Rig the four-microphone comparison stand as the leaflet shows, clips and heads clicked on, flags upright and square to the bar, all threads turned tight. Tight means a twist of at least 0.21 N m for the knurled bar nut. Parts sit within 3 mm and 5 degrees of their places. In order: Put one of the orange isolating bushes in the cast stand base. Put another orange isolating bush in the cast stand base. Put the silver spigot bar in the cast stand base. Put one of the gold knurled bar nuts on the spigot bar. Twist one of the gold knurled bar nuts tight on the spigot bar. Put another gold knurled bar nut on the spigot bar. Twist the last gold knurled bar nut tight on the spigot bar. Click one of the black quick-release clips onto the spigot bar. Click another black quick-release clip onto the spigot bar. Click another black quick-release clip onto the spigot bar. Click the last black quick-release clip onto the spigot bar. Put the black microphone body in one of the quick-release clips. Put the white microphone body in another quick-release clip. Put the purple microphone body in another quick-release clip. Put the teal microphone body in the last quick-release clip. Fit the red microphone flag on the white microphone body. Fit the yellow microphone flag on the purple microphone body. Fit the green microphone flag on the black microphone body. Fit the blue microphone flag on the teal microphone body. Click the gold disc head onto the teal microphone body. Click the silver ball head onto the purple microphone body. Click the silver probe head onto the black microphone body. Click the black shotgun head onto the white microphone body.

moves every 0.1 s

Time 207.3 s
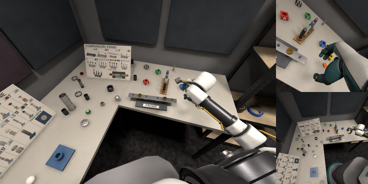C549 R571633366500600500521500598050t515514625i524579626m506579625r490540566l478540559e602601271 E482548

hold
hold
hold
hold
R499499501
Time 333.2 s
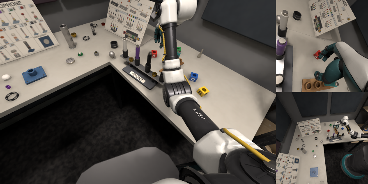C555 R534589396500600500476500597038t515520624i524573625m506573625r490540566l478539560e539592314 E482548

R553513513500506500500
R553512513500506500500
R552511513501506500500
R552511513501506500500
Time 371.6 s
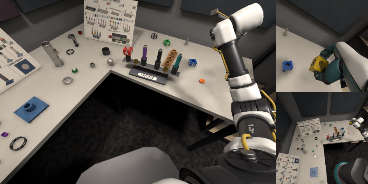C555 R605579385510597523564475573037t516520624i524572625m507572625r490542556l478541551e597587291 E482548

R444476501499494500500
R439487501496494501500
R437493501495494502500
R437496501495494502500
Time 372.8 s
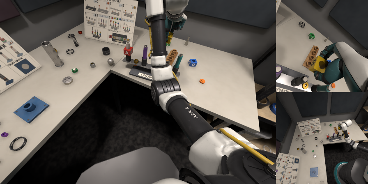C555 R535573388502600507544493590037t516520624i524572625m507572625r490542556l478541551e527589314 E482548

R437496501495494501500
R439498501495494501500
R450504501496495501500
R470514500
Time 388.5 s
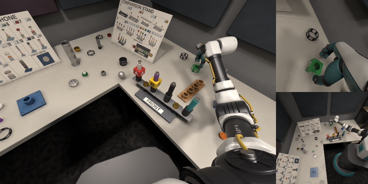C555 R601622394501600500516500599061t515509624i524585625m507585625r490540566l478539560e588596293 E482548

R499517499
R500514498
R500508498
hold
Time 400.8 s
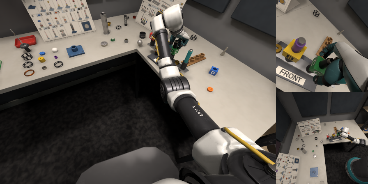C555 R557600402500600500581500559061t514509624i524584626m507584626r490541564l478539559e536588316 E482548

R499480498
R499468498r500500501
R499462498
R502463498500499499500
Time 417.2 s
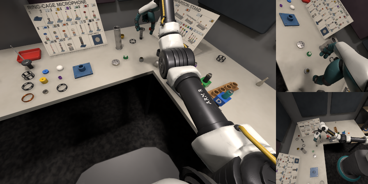C555 R510575404500600500415500552060t515509624i524584625m506584625r490540565l479539559e532563321 E482548

B551494511
B551494511
B551493510
B551494510
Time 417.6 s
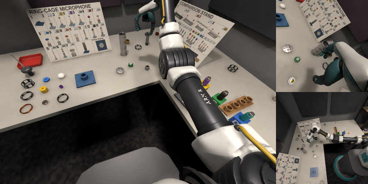C555 R510575404500600500415500552060t515509624i524584625m506584625r490540565l479539559e532563321 E482548

B551494510
B550494510
B549494511
B546494510
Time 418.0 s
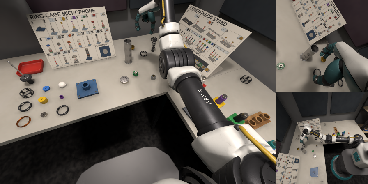C555 R510576404500600500415500552060t515509624i524584625m506584625r490540565l479539559e532563321 E482548

B546494510
B545494509
B542495508
B540495508
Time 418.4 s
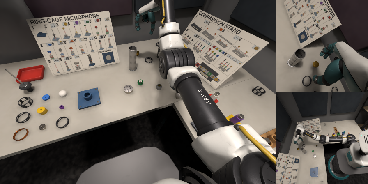C555 R511575404500600500415500552060t515509624i524584625m506584625r490540565l479539559e532563321 E482548

B537496508
B534496507
B531496506
B529496506
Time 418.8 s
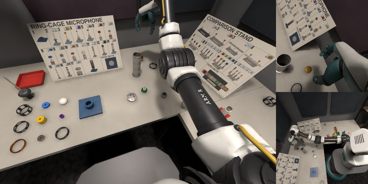C555 R511575404500600500415500552060t515509624i524584625m506584625r490540565l479539559e532563322 E482548

B526497506
B522497505
B518497504
B515498503
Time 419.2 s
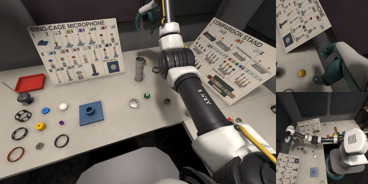C555 R511575404500600500415500552060t515509624i524584625m506584625r490540565l479539559e532563322 E482548

B511499502
B508499501
hold
hold
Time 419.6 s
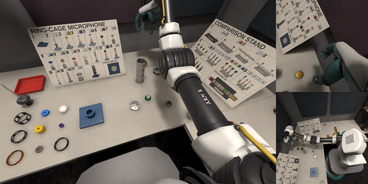C555 R511575404500600500415500552060t515509624i524584625m506584625r490540565l479539559e532563323 E482548

hold
hold
hold
hold
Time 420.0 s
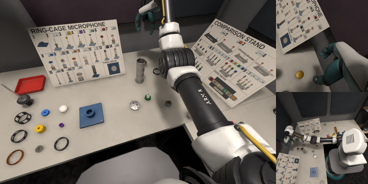C555 R511575404500600500415500552060t515509624i524584625m506584625r490540565l479539559e531563324 E482548

R500511499
R501525499
R502542499
R503550500
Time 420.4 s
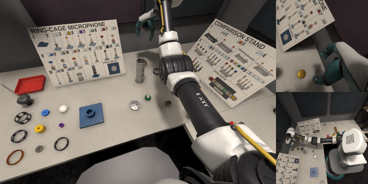C555 R511586404500600500415500552060t515509624i524584625m506584625r490540565l479539559e532569323 E482548

R503557500500501500500
R503557500
R503556500
R503554499
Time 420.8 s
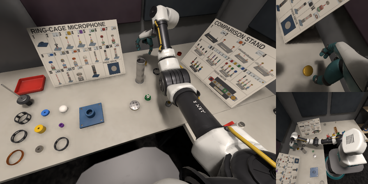C555 R512609405500600500415500553060t515509624i524584625m506584625r490540565l479539559e534581319 E482548

R502544499
R501532499
R501516499501501500500
R500505499
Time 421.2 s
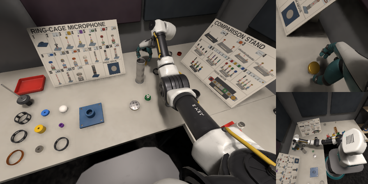C555 R513620405500600500415500553060t515509624i524584625m506584625r490540565l479539559e535586317 E482548

hold
hold
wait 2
R500507497
R501516496
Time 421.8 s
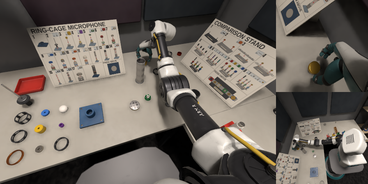C555 R513622405500600500416500553060t515509624i524584625m506584625r490540565l479539559e536587317 E482548

R501523496
R500519498500500500500
R499512498
hold
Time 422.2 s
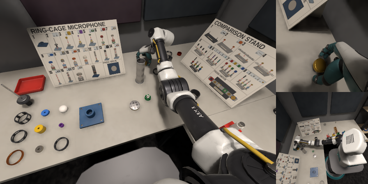C555 R513629405500600500415500553060t515509624i524584625m506584625r490540565l479539559e536589315 E482548

hold
hold
Rt500505500i500495500m500495500
hold
Rt500505500i500495500m500495500
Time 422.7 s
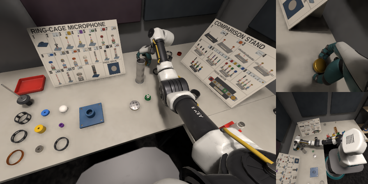C555 R513629405500600500415500553052t515513624i524580625m506580625r490540565l479539559e536589315 E482548

Rt500504500i500495500m500495500
Rt500504500i500495500m500495500
Rt500504500i500495500m500495500
Rt500504500i500495500m500495500
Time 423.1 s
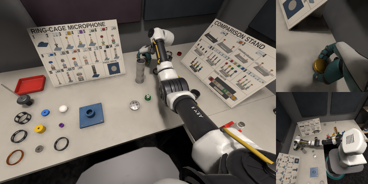C555 R513629405500600500415500553042t515517624i524574625m506574625r490540565l479539559e536589315 E482548

Rt500504500i500495500m500495500
Rt500504500i500495500m500495500
Rt500501500i500495500m500495500
Rt500506499i500497499m500498499
Rt501516496i499494498m500494497r500501498l500501498
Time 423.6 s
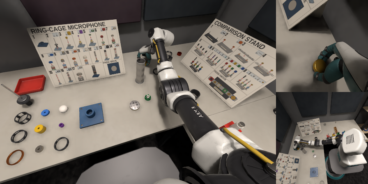C555 R513629405500600500415500553036t515519625i524570625m506570626r490540565l479539559e536589315 E482548

Rt502526493i499490497m500490496r500500497l501500497
Rt502526493i499488497m500489496l501500497
Rt502525493i498486497m500487496r500500497l501501497
R500496499r500500497l500500498
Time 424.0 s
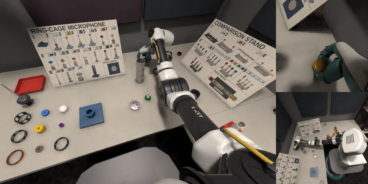C555 R513629405500600500415500553034t515521624i524570625m506570625r490540562l479540556e536589315 E482548

R500492499l500500498
R500485499r500500497l500500498
R500477498
R506468497500503500500r500501497l500501498
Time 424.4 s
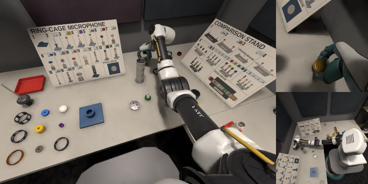C555 R514624405500600500416500554034t515521624i523570626m506570625r490540559l479540553e536588316 E482548

R514461496500506500500
R523455495500510500500
R529452494500512500500r499501499l500501499
R532450493500513500500
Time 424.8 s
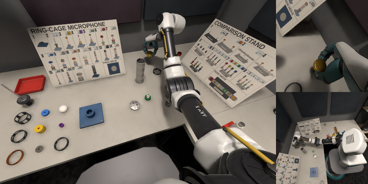C555 R523607403500600500423500564034t515521624i523570626m506570625r490541557l478541552e541588316 E482548

R533449493500514500500
R533449493499514500500r500502499l500501499
R534449493499514500500
R534448493500513500500
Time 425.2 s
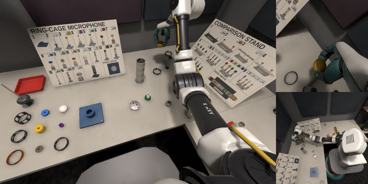C555 R536589401500600500437500577034t515521624i523570626m506570625r490543556l478542551e548584318 E482548

R533449494500513500500
R532450494500514500500
R531452494500513500500
R525460494500511500500
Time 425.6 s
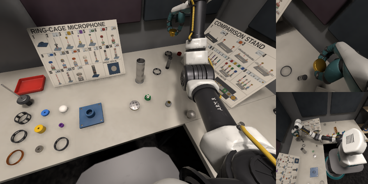C555 R548571399499600500451500587034t515521624i523570626m506570625r490543556l478542551e553576320 E482548

R518470495500508500500
R509483497
hold
hold
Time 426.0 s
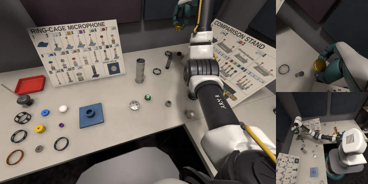C555 R552565399499600500456500590034t515521624i523570626m506570625r490543556l478542551e555571321 E482548

R499498498500500499500
hold
hold
hold
R499498499 B499501498
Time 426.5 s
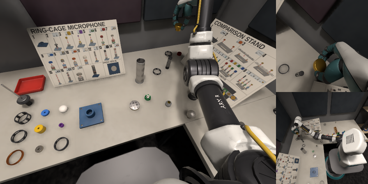C555 R552565399500600500456500590034t515521624i523570626m506570625r490543556l478542551e555571321 E482548

B498505491
B495510482
B492516472
B490521462
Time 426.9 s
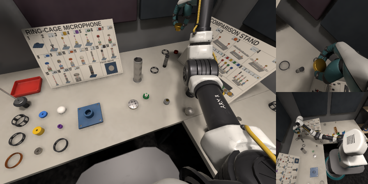C555 R551565398500600500456500590034t515521624i523570626m506570625r490543556l478542551e554571320 E482548

B488526452
B486530444
B484535437
B483538431
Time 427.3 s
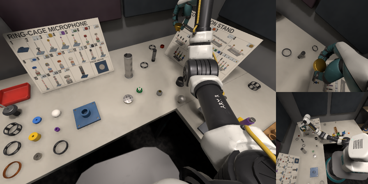C555 R551565398500600500456500590034t515521624i523570626m506570625r490543556l478542551e554571321 E482548

B481542425
B480544421
B480546417
B480547415
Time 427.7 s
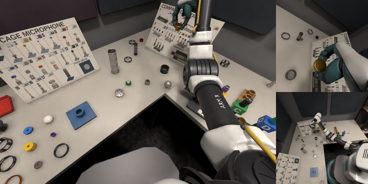C555 R551565399500600500456500590034t515521624i523570626m506570625r490543556l478542551e554571322 E482548

B480548414
B479547414
B480547415
B480545418
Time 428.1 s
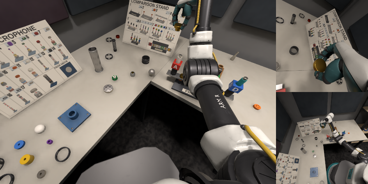C555 R551565399500600500456500590034t515521624i523570626m506570625r490543556l478542551e554571322 E482548

B481542424
B482539429
B484536435
B486532442
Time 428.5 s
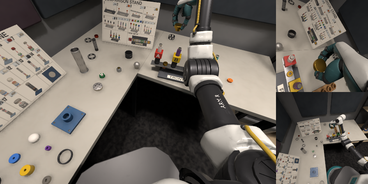C555 R552565399500600500456500590034t515521624i523570626m506570625r490543556l478542551e554571322 E482548

B487527450
B489523459
B492517469
B495511479
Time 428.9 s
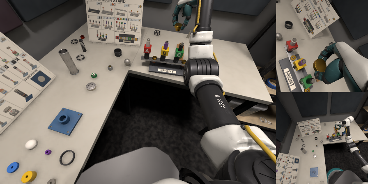C555 R552565399500600500456500590034t515521624i523570626m506570625r490543556l478542551e555571322 E482548

B497506489
hold
hold
R501498498500501500500
